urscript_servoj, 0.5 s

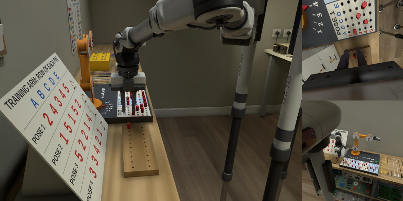R joints -63 106 105 132 88 67 24, 593 1 74, 0 -1 -100, -100 0 0, 23. Torso joints 660. Camera 610 815 430, -11 -92 -37, -99 11 1
servoj([-1.1036, 1.8550, 1.8392, 2.3092, 1.5287, 1.1744, 0.4129])
rq_move(202)
set_torso([0.660])

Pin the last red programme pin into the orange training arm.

servoj([-1.1897, 1.8425, 1.8891, 2.2897, 1.5645, 1.1497, 0.5158])
